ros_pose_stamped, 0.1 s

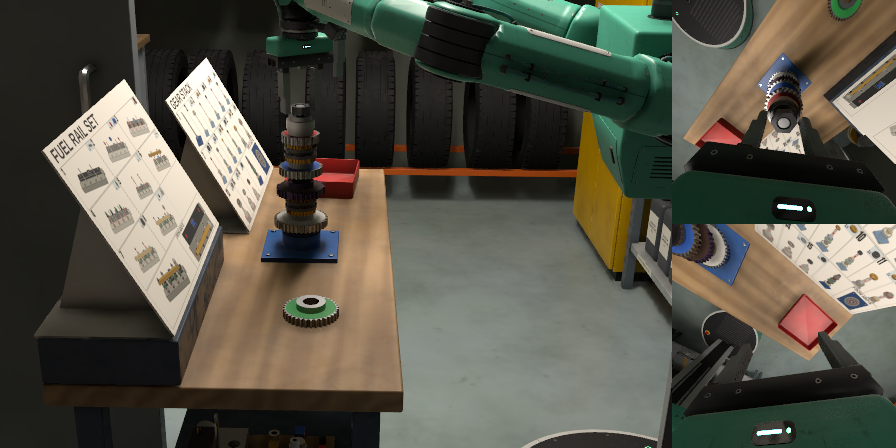R 696 -164 1174, 0 0 -100, 75 -66 0, 98. L 702 96 1158, 0 0 -100, 80 60 0, 48. Camera 492 1648 1540, 9 -93 -36, -100 -10 1
right_pose: {position: {x: 0.6964, y: -0.1635, z: 1.1743}, orientation: {x: -0.911, y: -0.413, z: 0.002, w: 0.001}}
right_gripper: {position: 0.0980}
left_pose: {position: {x: 0.7020, y: 0.0961, z: 1.1578}, orientation: {x: -0.448, y: -0.894, z: 0.001, w: 0.000}}
left_gripper: {position: 0.0484}

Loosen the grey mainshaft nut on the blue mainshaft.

right_pose: {position: {x: 0.6965, y: -0.1635, z: 1.1741}, orientation: {x: -0.911, y: -0.413, z: 0.002, w: 0.001}}
left_pose: {position: {x: 0.7026, y: 0.0962, z: 1.1578}, orientation: {x: -0.661, y: -0.751, z: 0.001, w: 0.001}}
